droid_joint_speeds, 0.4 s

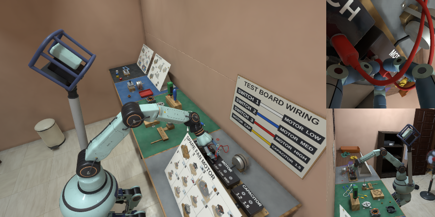R joints -1 33 76 -53 51 96, 648 -142 79, 31 -61 -73, 31 -66 69, 9, tips 0 -10 143, 13 5 145, -12 5 145. Torso joints 157. Base. Camera 251 -664 899, 18 78 -59, 95 -29 -9

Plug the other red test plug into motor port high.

[0.02, -0.01, -0.04, 0.11, 0.02, -0.12, 0.81, 0.000, -0.012, 0.005, 0.017, 0.009, 0.007, -0.017, 0.009, 0.007, 0.000, 0.000, 0.000, 0.000]
